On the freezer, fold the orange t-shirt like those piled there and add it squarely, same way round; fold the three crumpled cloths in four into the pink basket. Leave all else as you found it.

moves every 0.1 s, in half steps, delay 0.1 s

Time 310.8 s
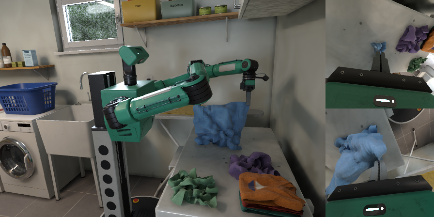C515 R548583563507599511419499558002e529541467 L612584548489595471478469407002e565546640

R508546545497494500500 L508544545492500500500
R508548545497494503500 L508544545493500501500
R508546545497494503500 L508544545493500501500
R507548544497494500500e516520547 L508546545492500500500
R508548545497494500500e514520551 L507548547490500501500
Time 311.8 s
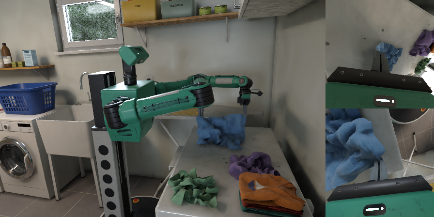C515 R554609588503600505413500549002e538553493 L618609573488589456479454414002e559565664

R508550548497494500500 L508548548490498501500e486530528
R508552548496492501500 L508550551490498501500e484534527
R508550548496492501500 L511548551490500501500
R510546547497494500500 L510546549492500500500
R506536537497496500500 L506536537494500500500
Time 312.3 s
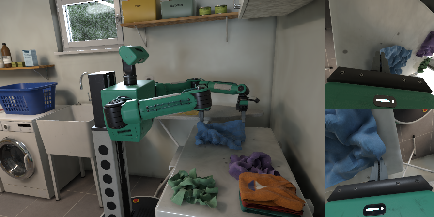C515 R557623601500600502410500543002e539561509 L621623586487584448480446418002e555573673

R504524527 L504524527
R503516520500498500500 L504516521
R503516520 L503514520499500501500
R503516520500498500500 L503514520497500500500
R500514520e497570523 L501514518e499510501
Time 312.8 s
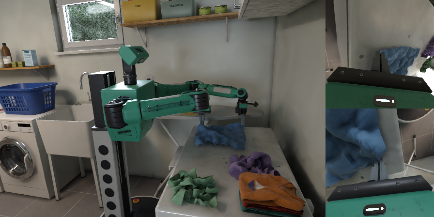C515 R559630609500600500409500541002e538565519 L623630594486582445480443420002e553577676

R501510510e494608514 L500510514e501500501
R503506500e494580508 Le501500499
hold
L496496499500500500500
hold
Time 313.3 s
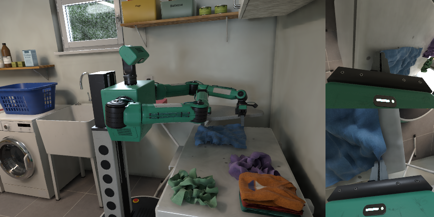C515 R560633611500600500408500540002e537580521 L624633597487582444480443420002e552578677

hold
hold
L500498497
hold
hold
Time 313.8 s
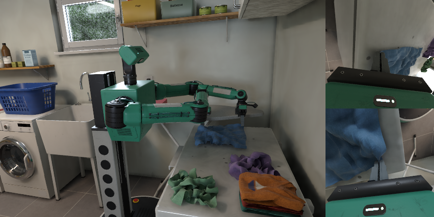C515 R560633611500600500408500540002e537580521 L624633597487582444481443420002e552578677

hold
R493506501507510496500 L499500499
R490512501513520493500 L499502499
R490516499517524492500 L499504499
R492516497517522492510 L500504500
R490512499511514494508
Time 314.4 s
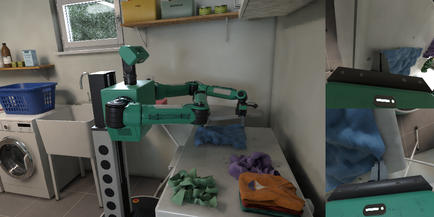C515 R558635612505600507414500550002e537583517 L624634597487582444481443420002e552579677

R489504503504504499509 L499500499
R487500507500500500500
R487498507500500500517
R487498504
R487498504500500500511
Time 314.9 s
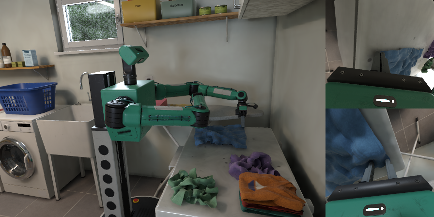C515 R556637613508599512417500555031e537585515 L625634598487582444481443420002e552579677

R486498506
R487498507500500500510
R487498507
R489498506
R492498503
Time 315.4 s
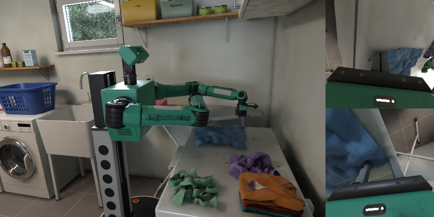C515 R553637615508599512417500556052e537585516 L625634597487582444481443420002e552579677

hold
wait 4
R500498497
hold
hold
hold
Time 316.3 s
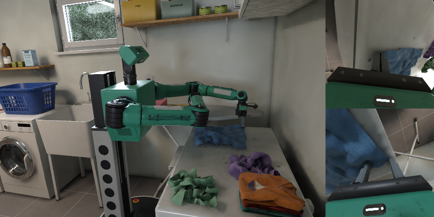C515 R553637615508599512417500555052e537585517 L625634597487582444481443420002e552579677

R497492500 L497496500500500500509
R497486500 L497494500500500500520
R497482497 L499494501
R499480496500500500503 L500496508500500500511
R503458494 L504470524
